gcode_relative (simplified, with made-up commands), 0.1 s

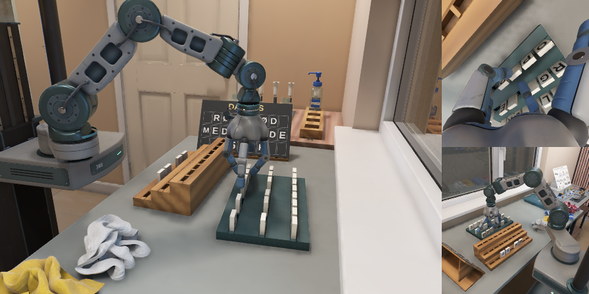R 593 47 81, 0 0 -100, 100 2 0, 21, tips 0 -20 158, 126 0 136, 0 20 158, -91 0 157. Base. Camera 718 -806 449, -21 92 -33, 97 23 1

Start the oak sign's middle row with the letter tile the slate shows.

M100 (ring) 1.9 0.0 0.4
